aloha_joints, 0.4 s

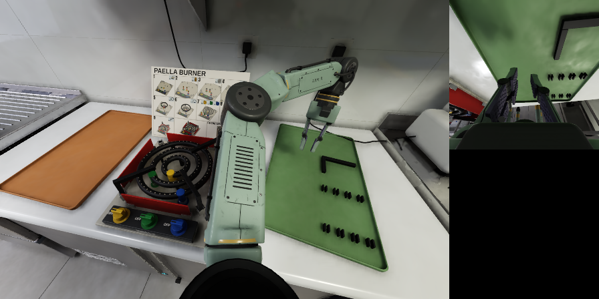R joints -12 112 100 64 -127 -111 -37, 727 -187 98, -37 11 -92, -27 -96 -1, 25. Torso joints 615. Base. Head 11 43. Camera 237 16 488, 72 14 -68, 20 -98 0
[-0.217, 1.956, 1.740, 1.113, -2.219, -1.930, -0.637, 0.21, 0.615, 0.000, 0.000, 0.000, 0.198, 0.750]

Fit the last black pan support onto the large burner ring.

[0.119, 1.839, 1.829, 0.635, -2.140, -1.967, -0.581, 0.21, 0.616, 0.000, 0.000, 0.000, 0.196, 0.750]
